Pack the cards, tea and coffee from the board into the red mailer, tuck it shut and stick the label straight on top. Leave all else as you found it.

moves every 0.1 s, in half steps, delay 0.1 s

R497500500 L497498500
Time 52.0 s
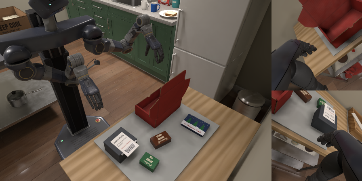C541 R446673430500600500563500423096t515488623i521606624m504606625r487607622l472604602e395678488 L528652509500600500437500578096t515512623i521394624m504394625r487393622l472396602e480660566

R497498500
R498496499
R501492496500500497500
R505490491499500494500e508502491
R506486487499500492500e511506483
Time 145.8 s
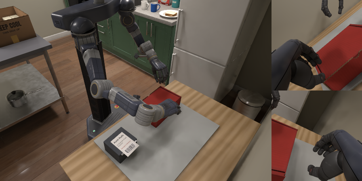C541 R539666399513592537579468552034t515523624i521571625m504572626r488572621l472574609e463635418 L541672479515590459454543578020t515472624i521439625m504437625r488442622l472438609e507679587

R453502428498530540500 L542492562483522489500t500496500i500505500m500505500r500506500l500505500e434508537
R450512426493540538500 L527492543489516491500t500495500i500505500m500505500l500505500e475496531
R447518423489546535500 L512498520495506496500t500495500i500505500m500505500l500505500e497496516
R445526425488548534500 Lt500495500i500505500m500505500l500504500
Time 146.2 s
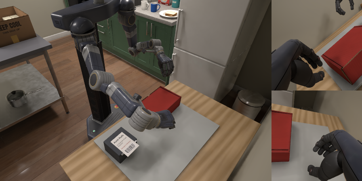C541 R528667382494594534596496528034t515523624i521571625m504572626r488572621l472574609e460626414 L548670489514584449467553578008t515467624i521445626m504443625r487448622l472444609e498680593

R446524430486550533500 Lt500495500m500505500
R449520443486548533500 Lt500495500m500504500
R451516455486546533500 Lt500495500
R456512469486546533500 Lt500495500
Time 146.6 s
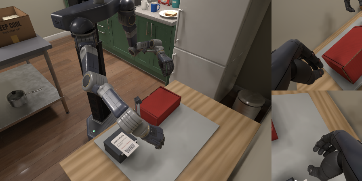C541 R516672367481593530597522490034t515523624i521571625m504572626r488572621l472574609e453628412 L548671489514584448467553578000t515461624i521449626m504448625r488449622l472447609e498680593

R460508480486544533500 Lt500497499i500503499m500501499
R463506485489542532500 Lt500495498i500504498m500502499
R464504491492540532500
R468510495494534529500 Li499503499
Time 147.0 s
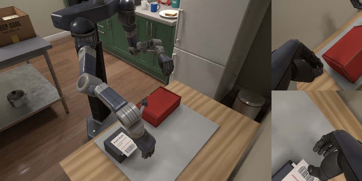C541 R506674361468590531580543457034t515523624i521571625m504572626r488572621l472574609e449629411 L548671489514584448467553578000t515459624i521449625m504450625r488449622l472447609e498680593

R473520499498526524500
R480532502500514516500
R487540507e495514503
R482532516499502502500 L497500503
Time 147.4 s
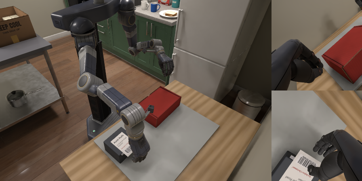C541 R501680361460585535564553445034t515523624i521571625m504572626r488572621l472574609e450631412 L548671489514585449467553578000t515459624i521449626m504450625r488449622l472447609e498680593

R475514524 L497500503
R475502524
R482498519
R491498511
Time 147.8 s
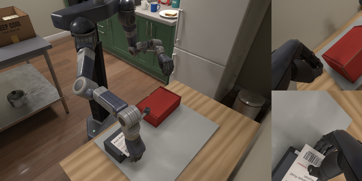C541 R496683365460585535564553444034t515523624i521571625m504572626r488572621l472574609e442637412 L548671489514584448467553578000t515459624i521449626m504450625r488449622l472447609e498680593

hold
hold
hold
hold
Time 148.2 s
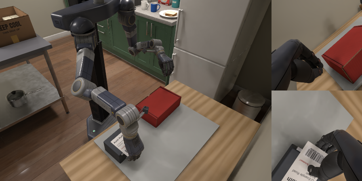C541 R496683365460585535563553444034t515523624i521571625m504572626r488572621l472574609e442637412 L548671489514585449467553578000t515459624i521449626m504450625r488449622l472447609e498680593

hold
hold
L497500503
hold
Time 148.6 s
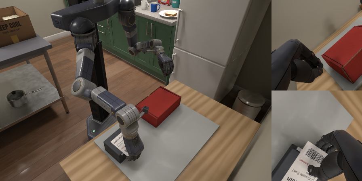C541 R496683365460585535564553444034t515523624i521571625m504572626r488572621l472574609e442637412 L548671489514585449467553578000t515459624i521449626m504450625r488449622l472447609e498680593

L499498504
L499498504
hold
Rt500504500i500497500m500495499r500496500l500494500
R502498501m500495499
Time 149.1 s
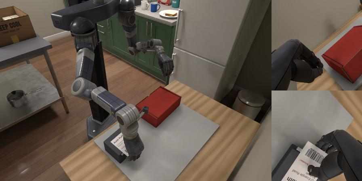C541 R496683365460585535564553444032t515523624i521571625m504571625r488571621l472573609e442637412 L548671489514585449467553578000t515459624i521449626m504450625r488449622l472447609e498680593

R503496500t500504500i500497500m500495500r500496500
R503496500t500504500i500497500m500496500r500496500l501495500
R503496500i500497500m500496500r500496500l501495500
R503496500t500504500i500497500m500495500r500496500l500495500
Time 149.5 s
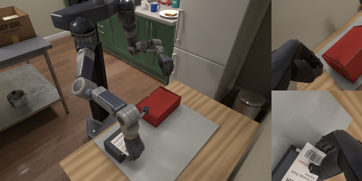C541 R496683365460585535563553444022t515528624i521567625m504564625r488565621l472565609e443636412 L548671489514584448467553578000t515459624i521449626m504450625r488449622l472447609e498680593

R503496500t500504500i500497500m500496500r500496500l500496500
Ri500497500m500496500r500496500l500496500
R500496500t500504500i500497500m500495500r500496500l500495500
R501496498t500504500i500497500r500495500l500495500
